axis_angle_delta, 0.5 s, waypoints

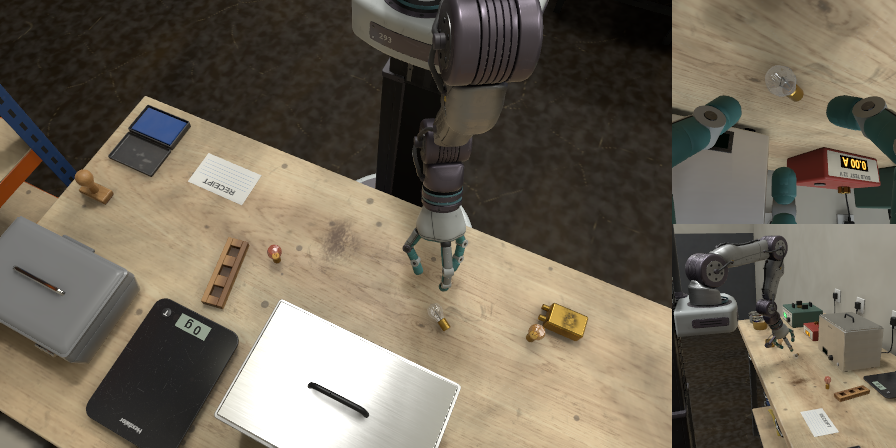R 382 188 80, 47 27 -84, -11 96 24, 51, tips 0 -32 123, 28 16 123, -28 16 123. Camera 731 205 875, -40 -23 -89, -45 89 -3

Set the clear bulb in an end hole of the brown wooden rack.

position: 1.2 0.1 -0.3; rotation: -0.50 -0.13 0.85 40.5; gripper: 5.2; thumb: 0.0 0.0 0.0; index: 0.0 0.0 0.0; middle: 0.0 0.0 0.0
